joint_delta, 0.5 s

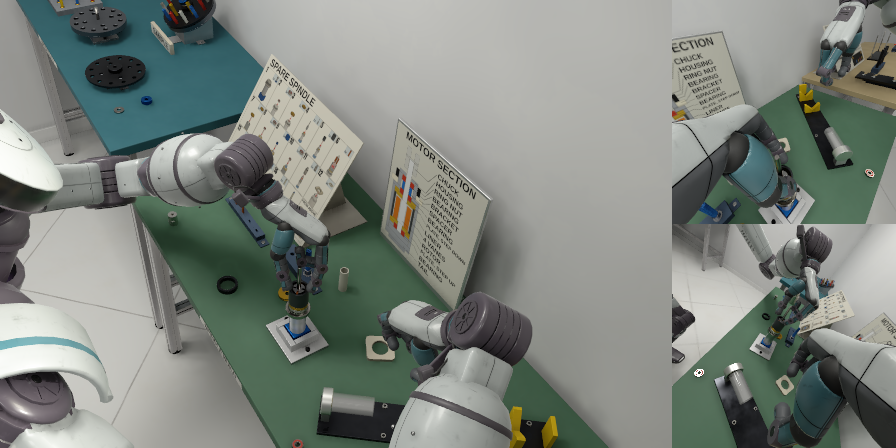R joints 75 55 -28 107 101 -92 -46, 640 -286 218, 0 1 -100, 4 100 1, 27, tips 24 25 133, 25 91 135, 9 54 93. L joints 73 34 -41 126 62 -81 44, 590 -25 185, -25 -35 -90, -86 51 4, 12, tips 22 -34 153, 23 -80 156, 9 -54 86. Torso joints 392. Base. Camera 162 -707 1143, 42 57 -70, 84 -54 7

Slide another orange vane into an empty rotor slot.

R500500500500500500500501t500500500i500500500m500500500 L501500500500501499501495t500497500i501502499m500500506 B500500500
